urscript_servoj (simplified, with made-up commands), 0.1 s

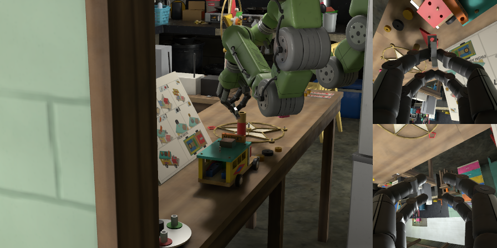R joints 16 -11 40 102 32 -103 -52, 574 -339 319, 68 -20 -71, 34 94 7, 23, tips 18 -19 146, 18 20 146, -18 19 147, -18 -19 147. L joints -34 -20 45 92 151 110 59, 440 -76 210, 31 -34 -89, 53 84 -13, 2, tips 18 7 146, 18 -12 147, -18 -5 146, -18 5 145. Torso joints 836. Base. Camera -640 1465 677, 61 -74 -27, -77 -63 -1
right: servoj([0.2759, -0.1961, 0.6966, 1.7794, 0.5592, -1.8039, -0.9066])
right: rq_move(209)
right: set_thumb([0.018, -0.019, 0.146])
right: set_index([0.018, 0.020, 0.146])
right: set_middle([-0.018, 0.019, 0.147])
right: set_ring([-0.018, -0.019, 0.147])
left: servoj([-0.5913, -0.3418, 0.7827, 1.6016, 2.6322, 1.9123, 1.0365])
left: rq_move(250)
left: set_thumb([0.018, 0.007, 0.146])
left: set_index([0.018, -0.012, 0.147])
left: set_middle([-0.018, -0.005, 0.146])
left: set_ring([-0.018, 0.005, 0.145])
set_torso([0.836])
set_base([0.000, 0.000, 0.0000])

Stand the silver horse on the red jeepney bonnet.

right: servoj([0.2768, -0.1963, 0.6967, 1.7795, 0.5604, -1.8037, -0.9073])
right: set_middle([-0.018, 0.019, 0.146])
left: servoj([-0.6649, -0.2603, 0.7912, 1.4387, 2.5314, 1.9771, 0.7985])
left: rq_move(255)
left: set_thumb([0.018, -0.007, 0.139])
left: set_index([0.018, 0.011, 0.135])
left: set_middle([-0.018, 0.012, 0.136])
left: set_ring([-0.018, -0.012, 0.136])
set_base([0.000, 0.000, -0.0002])
